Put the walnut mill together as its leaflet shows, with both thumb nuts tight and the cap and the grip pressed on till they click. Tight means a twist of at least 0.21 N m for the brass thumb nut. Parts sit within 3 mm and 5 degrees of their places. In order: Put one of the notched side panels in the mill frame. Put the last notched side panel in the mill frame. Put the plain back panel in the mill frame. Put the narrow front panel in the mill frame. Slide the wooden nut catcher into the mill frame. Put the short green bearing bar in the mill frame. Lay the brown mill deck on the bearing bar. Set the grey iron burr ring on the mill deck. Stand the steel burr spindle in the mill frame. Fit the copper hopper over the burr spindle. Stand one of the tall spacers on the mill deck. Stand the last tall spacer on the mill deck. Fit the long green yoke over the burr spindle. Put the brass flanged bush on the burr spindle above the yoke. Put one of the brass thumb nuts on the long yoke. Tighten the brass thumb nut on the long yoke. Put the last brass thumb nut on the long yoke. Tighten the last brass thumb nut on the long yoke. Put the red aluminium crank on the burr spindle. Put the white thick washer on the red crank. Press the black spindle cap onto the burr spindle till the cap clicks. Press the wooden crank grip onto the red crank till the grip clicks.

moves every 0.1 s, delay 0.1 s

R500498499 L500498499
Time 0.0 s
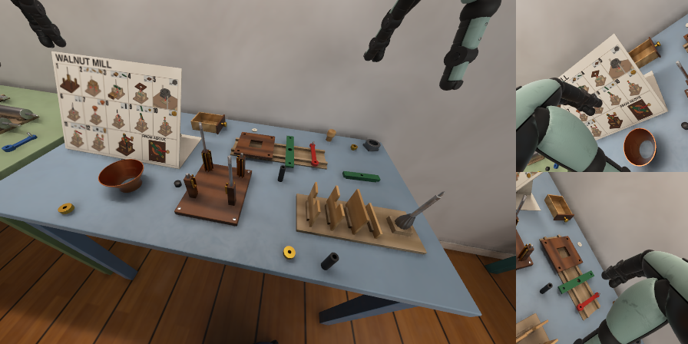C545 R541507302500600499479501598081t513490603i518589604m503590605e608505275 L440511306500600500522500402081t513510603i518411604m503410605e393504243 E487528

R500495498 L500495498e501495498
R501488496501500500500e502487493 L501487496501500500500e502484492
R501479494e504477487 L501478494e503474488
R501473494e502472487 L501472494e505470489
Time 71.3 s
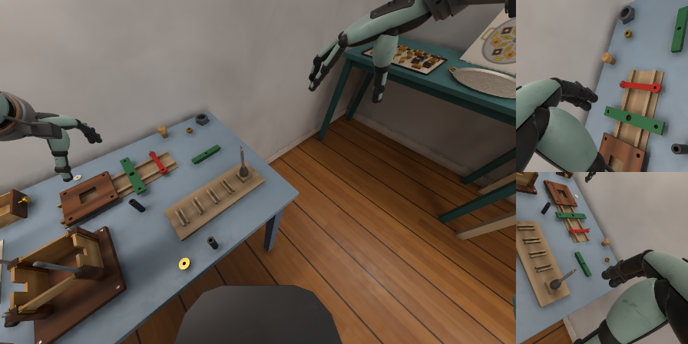C553 R537534318500600499409500541081t513490603i518589604m503590605e608537289 L412564308488598486519489402081t513518600i518404600m504403602e372520234 E500543

B498507474
B499504483
B500502492
hold
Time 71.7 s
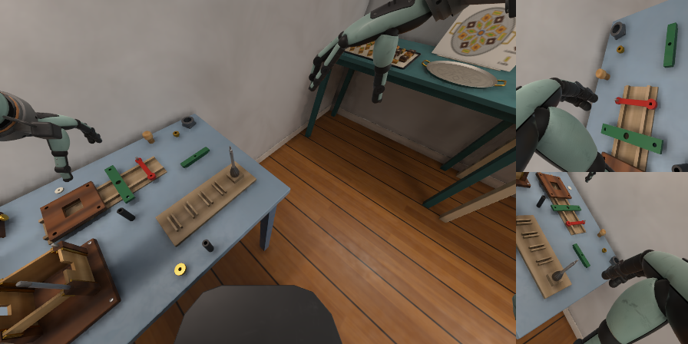C553 R537534318500600499409500541081t513490603i518589604m503590605e609537287 L412564309488598487519489402081t513518600i518404600m504403602e372520235 E500543

hold
hold
L489503497499496501500
L476509495499493502500
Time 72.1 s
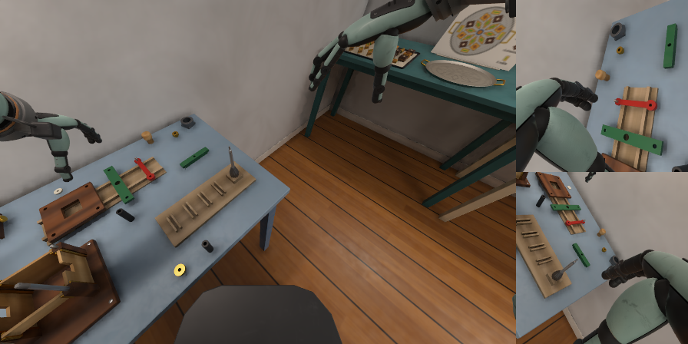C553 R537534318500600499409500541081t513490603i518589604m503590605e609537287 L412565308488598486520489403081t513518600i518404600m504403602e372520235 E500543

L464515493498490504500
L456518492497487505500
L453519491497486504500
L452519491497486504500
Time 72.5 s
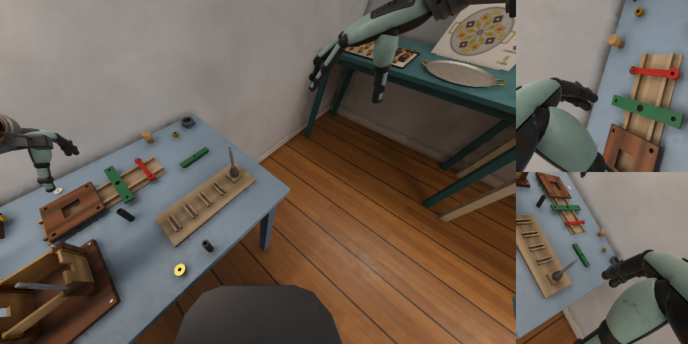C553 R537534318500600499409500541081t513490603i518589604m503590605e609537287 L395572306485597480536487408081t513518600i518404600m504403602e372519229 E500543

L452519492497486504500
L452520492497487504500
L452520491497489504500
L451519491497491503500
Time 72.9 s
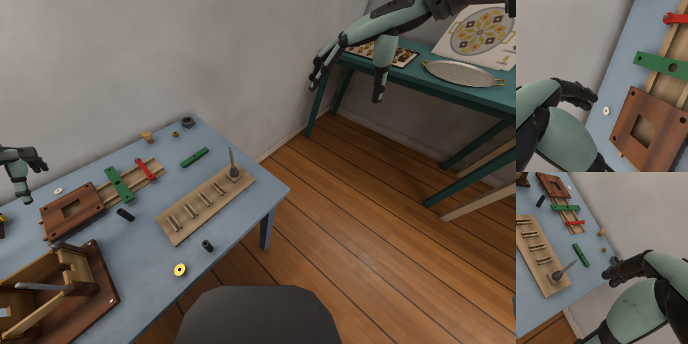C553 R537534318500600499409500541081t513490603i518589604m503590605e609537287 L376580303486595473553484417081t513518600i518404600m504403602e372518225 E500543

L451519491498492503500
L452520491498492503500
L453520491498494502500
L452519491499495502500
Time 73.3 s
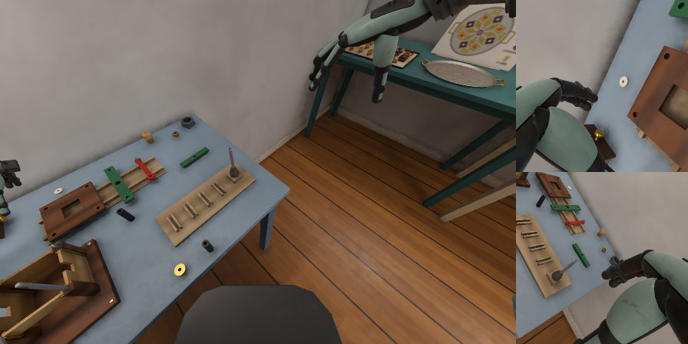C553 R537534318500600499409500541081t513490603i518589604m503590605e609537287 L352591298487593467565483426081t513518600i518404600m504403602e372519225 E500543

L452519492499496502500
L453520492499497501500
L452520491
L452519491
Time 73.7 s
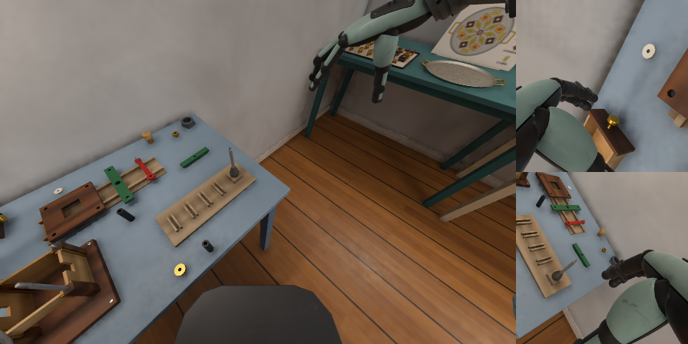C553 R537534318500600499409500541081t513490603i518589604m503590605e609537287 L333599295488592464569482430081t513518600i518404600m504403602e371522229 E500543

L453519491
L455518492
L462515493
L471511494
